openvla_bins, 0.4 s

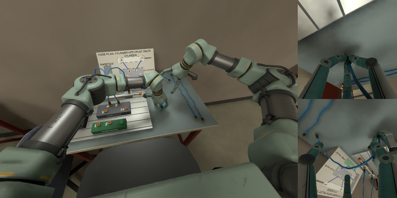R 140 -115 633, -27 37 89, -80 43 -42, 131, tips 0 -75 149, 65 37 149, -62 35 149. L 87 54 673, 25 62 75, -28 -69 67, 8, tips 0 13 146, 10 -5 146, -10 -6 146. Base. Head -10 48. Camera 574, 0 -67 -75

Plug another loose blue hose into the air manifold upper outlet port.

130 126 126 128 128 128 255 128 128 127 127 128 128 126 129 127 128 123 123 128 128 128 0 128 128 128 128 128 128 128 128 128 128 128 128 128 128
